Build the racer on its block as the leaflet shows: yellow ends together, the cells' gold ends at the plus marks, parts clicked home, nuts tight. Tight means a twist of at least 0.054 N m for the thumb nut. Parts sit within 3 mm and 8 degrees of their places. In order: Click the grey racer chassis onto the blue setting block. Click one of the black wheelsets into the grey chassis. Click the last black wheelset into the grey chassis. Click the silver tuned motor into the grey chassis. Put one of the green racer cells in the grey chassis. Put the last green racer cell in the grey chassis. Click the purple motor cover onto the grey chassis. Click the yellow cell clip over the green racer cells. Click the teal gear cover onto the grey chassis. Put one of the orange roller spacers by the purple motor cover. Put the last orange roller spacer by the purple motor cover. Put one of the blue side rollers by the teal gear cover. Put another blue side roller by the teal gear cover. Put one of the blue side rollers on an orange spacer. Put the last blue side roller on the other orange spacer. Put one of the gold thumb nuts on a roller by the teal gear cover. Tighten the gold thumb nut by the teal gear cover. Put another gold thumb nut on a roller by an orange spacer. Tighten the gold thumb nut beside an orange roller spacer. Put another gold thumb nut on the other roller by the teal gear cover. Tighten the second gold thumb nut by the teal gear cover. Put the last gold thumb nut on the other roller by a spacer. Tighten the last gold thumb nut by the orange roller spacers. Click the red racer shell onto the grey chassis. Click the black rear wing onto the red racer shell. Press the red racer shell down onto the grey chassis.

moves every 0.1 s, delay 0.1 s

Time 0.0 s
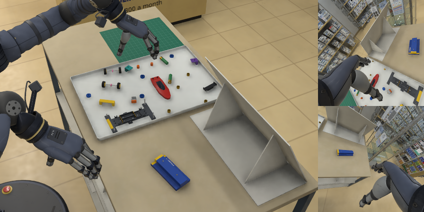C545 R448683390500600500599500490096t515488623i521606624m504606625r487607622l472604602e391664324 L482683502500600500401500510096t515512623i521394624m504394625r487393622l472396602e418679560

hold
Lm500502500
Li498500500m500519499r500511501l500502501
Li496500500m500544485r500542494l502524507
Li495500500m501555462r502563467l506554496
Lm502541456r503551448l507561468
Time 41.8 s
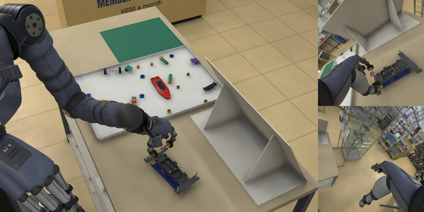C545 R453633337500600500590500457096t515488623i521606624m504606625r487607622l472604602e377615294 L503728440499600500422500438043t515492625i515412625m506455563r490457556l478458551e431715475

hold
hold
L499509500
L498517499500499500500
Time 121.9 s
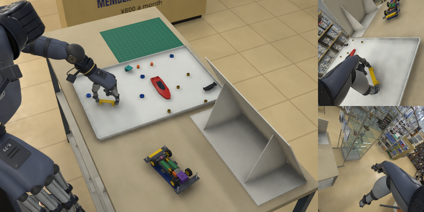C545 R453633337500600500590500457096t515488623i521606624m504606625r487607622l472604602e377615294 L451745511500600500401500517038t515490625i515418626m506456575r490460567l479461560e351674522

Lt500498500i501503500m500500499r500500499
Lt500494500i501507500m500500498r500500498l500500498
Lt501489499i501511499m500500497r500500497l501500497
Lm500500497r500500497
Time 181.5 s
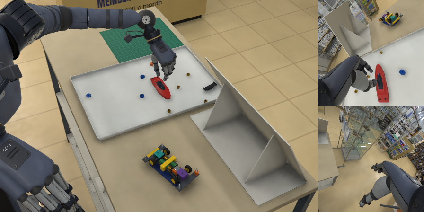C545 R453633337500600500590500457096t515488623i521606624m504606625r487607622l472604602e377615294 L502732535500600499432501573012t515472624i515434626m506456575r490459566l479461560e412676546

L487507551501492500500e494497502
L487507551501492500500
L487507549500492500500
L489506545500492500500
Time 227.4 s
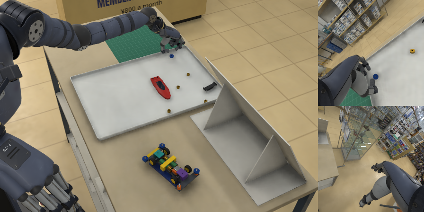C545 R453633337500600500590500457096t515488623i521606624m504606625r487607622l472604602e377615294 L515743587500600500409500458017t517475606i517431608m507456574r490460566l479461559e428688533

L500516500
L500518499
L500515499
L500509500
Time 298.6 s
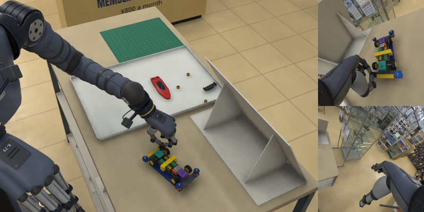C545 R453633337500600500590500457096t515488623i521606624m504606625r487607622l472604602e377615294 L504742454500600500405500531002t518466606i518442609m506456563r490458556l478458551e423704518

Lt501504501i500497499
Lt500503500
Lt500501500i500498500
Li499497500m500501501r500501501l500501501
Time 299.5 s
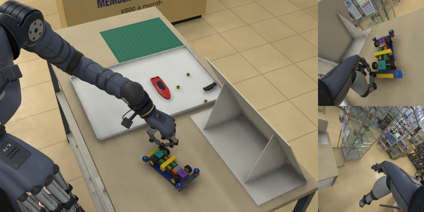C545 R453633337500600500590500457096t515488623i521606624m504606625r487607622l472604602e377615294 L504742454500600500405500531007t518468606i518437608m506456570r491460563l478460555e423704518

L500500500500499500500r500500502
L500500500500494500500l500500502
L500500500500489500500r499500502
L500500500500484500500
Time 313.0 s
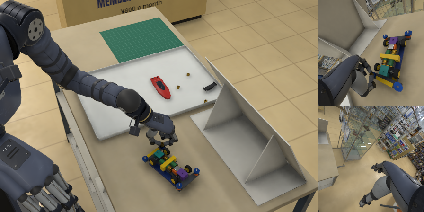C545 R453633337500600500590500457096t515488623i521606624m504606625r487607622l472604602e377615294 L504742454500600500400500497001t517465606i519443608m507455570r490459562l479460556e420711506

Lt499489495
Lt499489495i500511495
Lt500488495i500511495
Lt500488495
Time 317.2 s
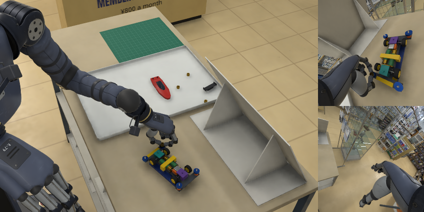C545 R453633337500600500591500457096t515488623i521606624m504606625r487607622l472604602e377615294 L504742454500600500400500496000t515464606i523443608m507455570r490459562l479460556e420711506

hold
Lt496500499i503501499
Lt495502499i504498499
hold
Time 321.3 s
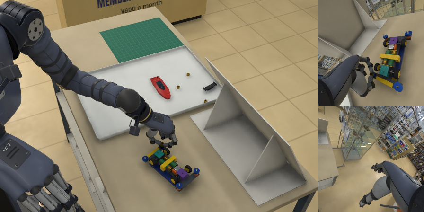C545 R453633337500600500590500457096t515488623i521606624m504606625r487607622l472604602e377615294 L504742454500600500400500497000t514464607i525444609m507455570r490459562l479460556e420711506

Lt493501499i503498499
Lt498502500i501497500
Lt503503500i497495500
Lt509503500i493496500
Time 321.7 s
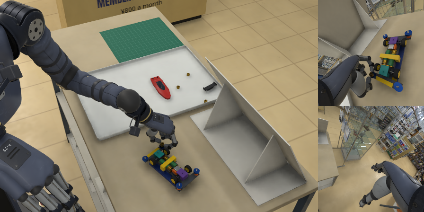C545 R453633337500600500590500457096t515488623i521606624m504606625r487607622l472604602e377615294 L504742454500600500400500497001t508465606i528442608m507455570r490459562l479460556e420711506

Lt510502500i491497500
Lt507500500i494500500
Lt504496499i498505499
Lt501492497i501510497
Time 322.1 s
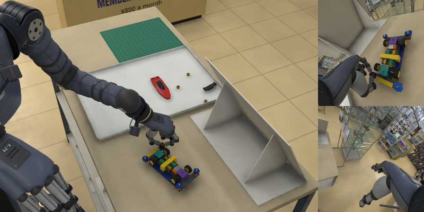C545 R453633337500600500590500457096t515488623i521606624m504606625r487607622l472604602e377615294 L504742454500600500400500497005t518467606i518439608m507455570r490459562l479460556e420711506

Lt501489496i502512496
Lt499491497
Li501510495
Lt498490495
Li502510494
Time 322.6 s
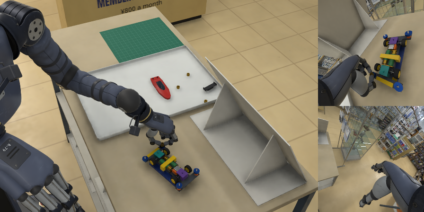C545 R453633337500600500590500457096t515488623i521606624m504606625r487607622l472604602e377615294 L504742454500600500400500497001t517465606i518443608m507455570r490459562l479460556e420711506

Lt499489495
Lt498489495
Lt498488495
Li502511495
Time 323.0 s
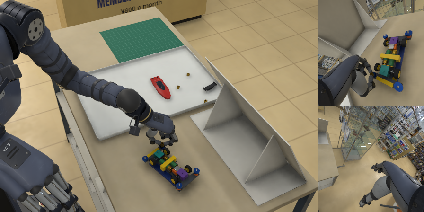C545 R453633337500600500590500457096t515488623i521606624m504606625r487607622l472604602e377615294 L504742454500600500400500496000t515464606i520443608m507455570r490459562l479460556e420711506

hold
Lt495499500i505502499
Lt494501500i503498499
Lt495502500
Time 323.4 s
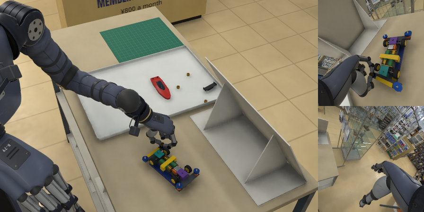C545 R453633337500600500590500457096t515488623i521606624m504606625r487607622l472604602e377615294 L504742454500600500400500496000t510464606i527444608m507455570r490459562l479460556e420711506

Lt501503499i499496499
L500499500t506503499i494495500
Lt509503500i491496500
Lt508501500i492498500
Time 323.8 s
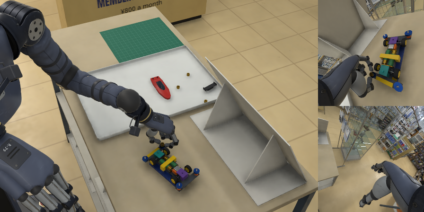C545 R453633337500600500590500457096t515488623i521606624m504606625r487607622l472604602e377615294 L504742454500600500400500497005t514467606i522439607m507455570r490459562l479460556e420711506

Lt505498499i496503499
Lt502493498i500508498
Lt501490497i502512497
Lt499490497i502510496
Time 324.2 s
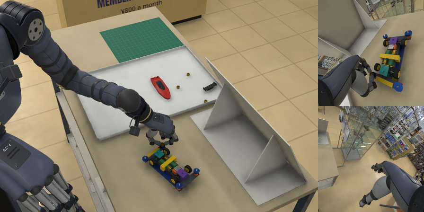C545 R453633337500600500590500457096t515488623i521606624m504606625r487607622l472604602e377615294 L504742454500600500400500497002t518466606i519442607m507455570r490459562l479460556e420711506

Li502510496
hold
Lt499490495i502510495
Lt498490495
Lt497489495
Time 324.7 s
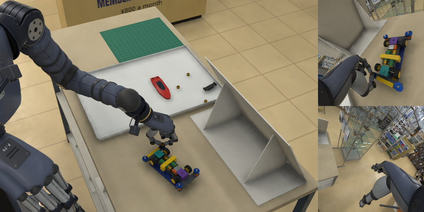C545 R453633337500600500591500457096t515488623i521606624m504606625r487607622l472604602e377615294 L504742454500600500400500497001t518465607i521443608m507455570r490459562l479460556e420711506

Li500511494
Lt498488495
hold
Lt494498499i503502499
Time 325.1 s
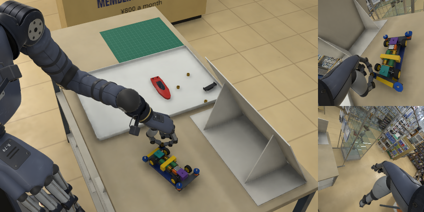C545 R453633337500600500590500457096t515488623i521606624m504606625r487607622l472604602e377615294 L504742454500600500400500496000t515464607i522443608m507455570r490459562l479460556e420711506

Lt493500499i505500499
Lt493501499i505499499
Lt499503500i502497500
L499499500t505503500i497496500
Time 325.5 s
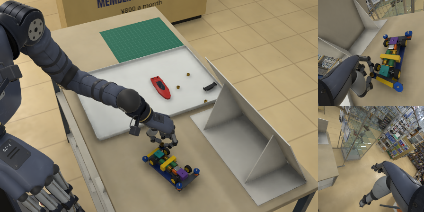C545 R453633337500600500590500457096t515488623i521606624m504606625r487607622l472604602e377615294 L504742454500600500400500497000t508464606i528443608m507455570r490459562l479460556e420711506

Lt509503500i492496500
Lt510502500i491497500
Lt506500499i494501499
Lt503496498i498506498
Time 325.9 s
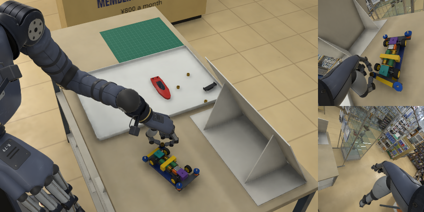C545 R453633337500600500590500457096t515488623i521606624m504606625r487607622l472604602e377615294 L503742454500600500400500497006t517468606i519438608m507455570r490459562l479460556e420711506

Lt501491497i501511497
Lt501490497i502511497
Lt499491497i502510496
Lt498491496
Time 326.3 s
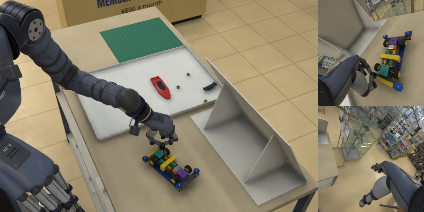C545 R453633337500600500590500457096t515488623i521606624m504606625r487607622l472604602e377615294 L504742454500600500400500497001t519465606i519442608m507455570r490459562l479460556e420711506

Lt498490496
Li502510494
Lt497490495
Lt497489495i502511494
hold
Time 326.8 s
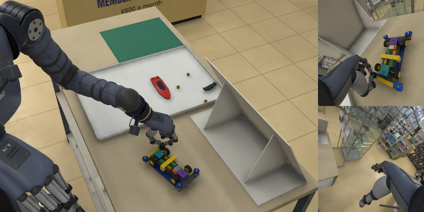C545 R453633337500600500591500457096t515488623i521606624m504606625r487607622l472604602e377615294 L503741454500600500400500496001t516465606i521442608m507455570r490459562l479460556e420711506

Lt498489496
Li499511494
Lt494500500i504501499
Lt493501499i504498499
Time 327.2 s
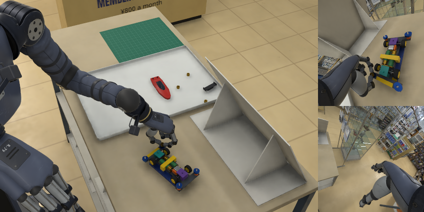C545 R453633336500600500590500457096t515488623i521606624m504606625r487607622l472604602e377615294 L503741454500600500400500497000t513463606i527446607m507455570r490459562l479460556e420711506

L501502502t495502500
L501501501t501503500i498495501
Lt507503500i493496500
Lt510503500i491496500
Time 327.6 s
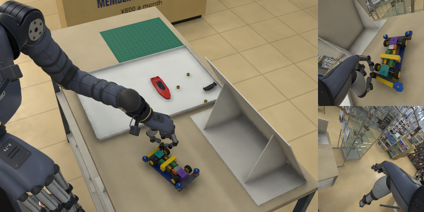C545 R453633337500600500590500457096t515488623i521606624m504606625r487607622l472604602e377615294 L504742454500600500400500497003t511466606i525440608m507455570r490459562l479460556e420711506

Lt508501500i493499500
Lt504498499i497504499
Lt501493497i500509497
Lt501489496i502512496
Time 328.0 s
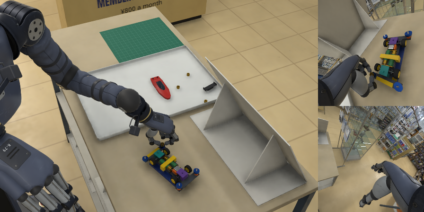C545 R453633337500600500590500457096t515488623i521606624m504606625r487607622l472604602e377615294 L504742454500600500400500497003t519466606i518441607m507455570r490459562l479460556e420711506

Lt499490497
hold
Lt498490496i501510495
L500501500t498490495i502510494
hold
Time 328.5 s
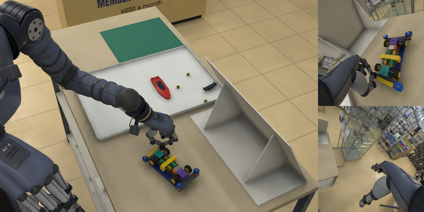C545 R453633337500600500591500457096t515488623i521606624m504606625r487607622l472604602e377615294 L504741454500600500400500497001t518465607i519442608m507455570r490459562l479460556e420711506

Lt497489495i502511494
hold
Lt497488495
Li499511494
Lt494499499i504503499
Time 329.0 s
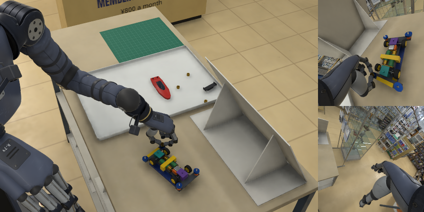C545 R453633337500600500590500457096t515488623i521606624m504606625r487607622l472604602e377615294 L504741454500600500400500497000t515464607i522443609m507455570r490459562l479460556e420711506

Lt493501499i506500499
Lt493502499i504498499
Lt499503500i500496500
Lt505503500i495496500
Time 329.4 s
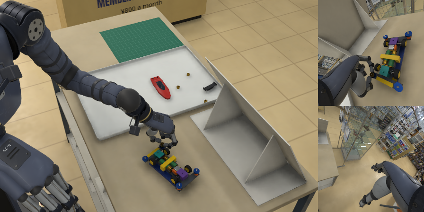C545 R453633337500600500590500457096t515488623i521606624m504606625r487607622l472604602e377615294 L504742454500600500400500497001t508465606i528443607m507455570r490459562l479460556e420711506

Lt510503500i492496500
Lt510502500i492497500
Lt506499499i495502499
Lt502494498i499507498
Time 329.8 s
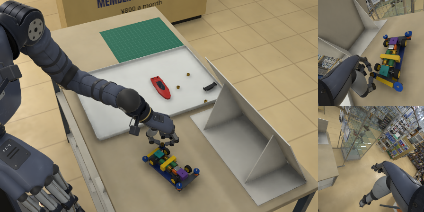C545 R453633337500600500590500457096t515488623i521606624m504606625r487607622l472604602e377615294 L504742454500600500400500497006t517468606i520438608m507455570r490459562l479460556e420711506

Lt500490497i501512497
Lt498490497i502511496
hold
hold
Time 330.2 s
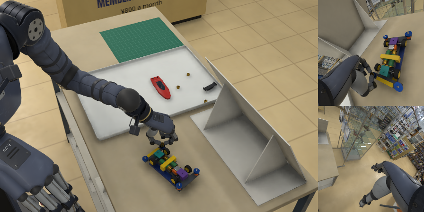C545 R453633337500600500590500457096t515488623i521606624m504606625r487607622l472604602e377615294 L504741454500600500400500497001t518465606i518442608m507455570r490459562l479460556e420711506

Lt498490496
hold
Lt498489495i503511494
Lt498489496i503511495
Lt498489495
Lt498488495i498511494
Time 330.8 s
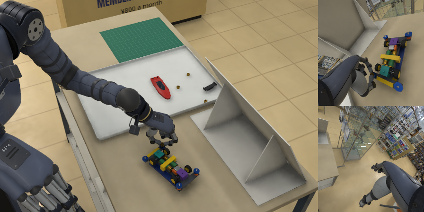C545 R453633337500600500590500457096t515488623i521606624m504606625r487607622l472604602e377615294 L504741454500600500400500497000t517465607i523443608m507455570r490459562l479460556e420711506

Lt494498499i502502499
Lt492500499i503500499
Lt492501499i503497499
Lt497502500i501496500
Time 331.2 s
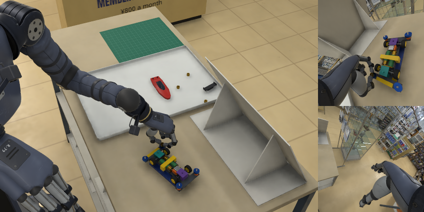C545 R453633337500600500590500457096t515488623i521606624m504606625r487607622l472604602e377615294 L504741454500600500400500497000t510464606i527445607m507455570r490459562l479460556e420711506

Lt503503500i497495500
Lt509503500i493496500
Lt510503500i491497500
Lt508500500i494500500
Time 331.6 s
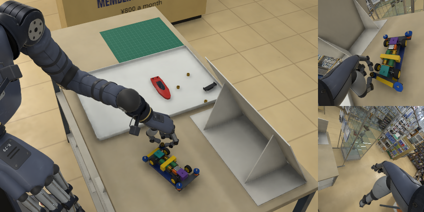C545 R453633337500600500590500457096t515488623i521606624m504606625r487607622l472604602e377615294 L504742454500600500400500497005t514467606i523439607m507455570r490459562l479460556e420711506

Lt504496499i498505499
Lt501491497i501510497
Lt500489496i501512496
Lt498491496i501510496
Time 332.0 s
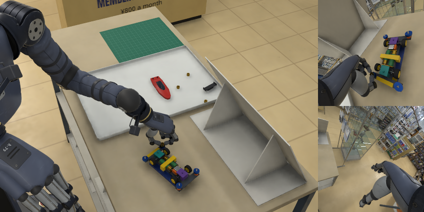C545 R453633337500600500590500457096t515488623i521606624m504606625r487607622l472604602e377615294 L504742454500600500400500497002t519465606i519442607m507455570r490459562l479460556e420711506

hold
Lt498490495i502510495
hold
Lt498489495i503510495
Lt497489495
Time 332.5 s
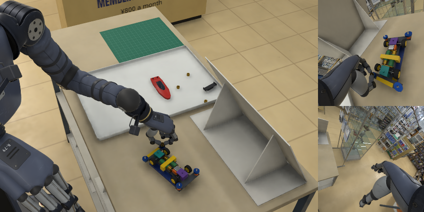C545 R453633337500600500590500457096t515488623i521606624m504606625r487607622l472604602e377615294 L504741454500600500400500497001t517465606i519442608m507455570r490459562l479460556e420711506

Li502511495
Lt498488495
Li499511494
Lt494499500i503501499
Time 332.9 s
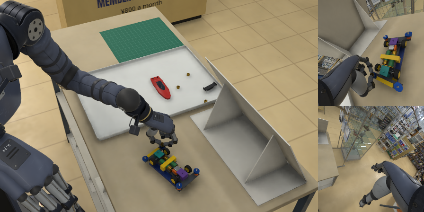C545 R453633337500600500590500457096t515488623i521606624m504606625r487607622l472604602e377615294 L504741454500600500400500497000t515464607i525444608m507455570r490459562l479460556e420711506

Lt492501499i504499499
Li502496500
Lt500503500i499495500
Lt506503500i494495500
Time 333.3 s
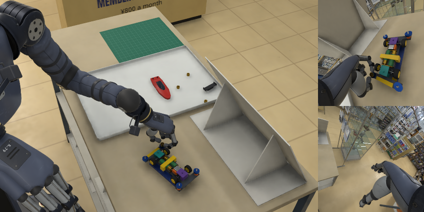C545 R453633337500600500590500457096t515488623i521606624m504606625r487607622l472604602e377615294 L504742454500600500400500497001t508465606i528442608m507455570r490459562l479460556e420711506

Lt510503500i491496500
Lt509502500i492499500
Lt505498499i496503499
Lt502494498i500509498
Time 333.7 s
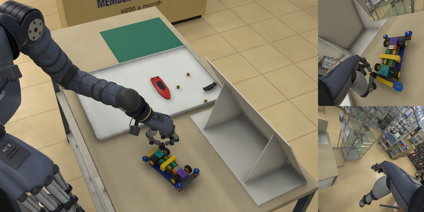C545 R453633337500600500590500457096t515488623i521606624m504606625r487607622l472604602e377615294 L504742454500600500400500497005t518467606i518439607m507455570r490459562l479460556e420711506

Lt501490496i502512496
Lt499491497i502510496
hold
Lt498490496i502510495
hold
Lt498490496
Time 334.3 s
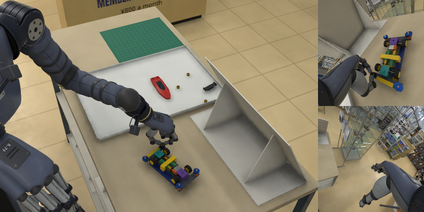C545 R453633337500600500591500457096t515488623i521606624m504606625r487607622l472604602e377615294 L504741454500600500400500497001t518465606i520442608m507455570r490459562l479460556e420711506

Lt498489495
Lt497489495
Li502511495
Lt498488496
Lt499491497i501509496
Lt497495498i500505497
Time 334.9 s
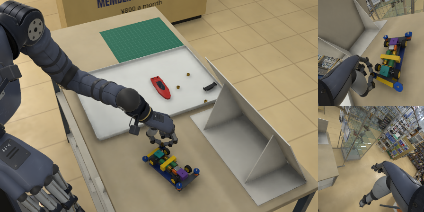C545 R453633337500600500590500457096t515488623i521606624m504606625r487607622l472604602e377615294 L504741454500600500400500497000t515464607i525444608m507455570r490459562l479460556e420711506

Lt493501499i502500499
Li504498499
Lt497502500i501496500
Lt504503500i497495500
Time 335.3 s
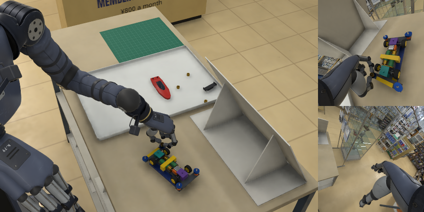C545 R453633337500600500590500457096t515488623i521606624m504606625r487607622l472604602e377615294 L504742454500600500400500497000t508464606i528443607m507455570r490459562l479460556e420711506

Lt508503500i492496500
Lt508503500i492497500
Lt499500500i501500500m500500501
Lt501502500i498499500m500501504r500500502l500500502
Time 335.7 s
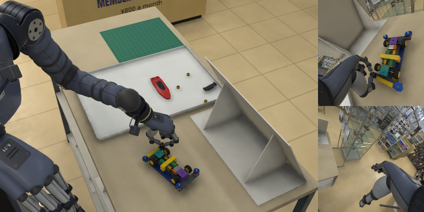C545 R453633337500600500590500457096t515488623i521606624m504606625r487607622l472604602e377615294 L504742454500600500400500497005t516467606i521439608m507455570r490459562l479460556e420711506

Lt502502500i498498500r500501503l501501503
Lt503504500i496497500r500501503
Li498497500r500500502l500500501
L500501500r500500501l500500501
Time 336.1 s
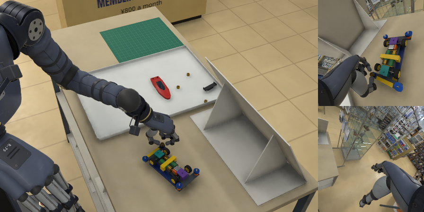C545 R453633337500600500590500457096t515488623i521606624m504606625r487607622l472604602e377615294 L504742454500600500400500497009t517470606i519436608m507456574r490460565l479461559e420711506

Li499499500
hold
hold
L500501500
hold
